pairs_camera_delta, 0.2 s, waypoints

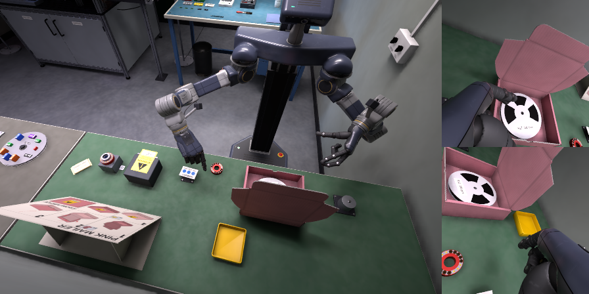R -98 46 812, 0 60 80, 61 63 -47, 72, tips 15 -13 123, 15 106 124, 6 43 74, -10 40 66, -21 39 60. L 374 4 752, -86 20 48, -1 -93 36, 96, tips 15 12 122, 23 -101 126, 7 -106 125, -10 -40 66, -22 -39 60. Base. Camera 1699, 1 -59 -81

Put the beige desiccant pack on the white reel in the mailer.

R: position x=-1 y=+0 z=+0 rotation rx=+0.0 ry=+0.1 rz=-0.1 grip=-1 thumb thumb_x=-1 thumb_y=+0 thumb_z=+0 index index_x=+0 index_y=+0 index_z=+0 middle middle_x=+0 middle_y=+0 middle_z=+0 ring ring_x=+0 ring_y=+0 ring_z=+0 little little_x=+0 little_y=+0 little_z=+0 | L: position x=-1 y=+0 z=+0 rotation rx=+0.0 ry=+0.1 rz=-0.1 thumb thumb_x=+0 thumb_y=+0 thumb_z=+0 index index_x=+1 index_y=-5 index_z=-2 middle middle_x=+0 middle_y=+0 middle_z=+0 ring ring_x=+0 ring_y=+0 ring_z=+0 little little_x=+1 little_y=+0 little_z=+0 | base forward=+4 left=-40 turn_left=+0.0
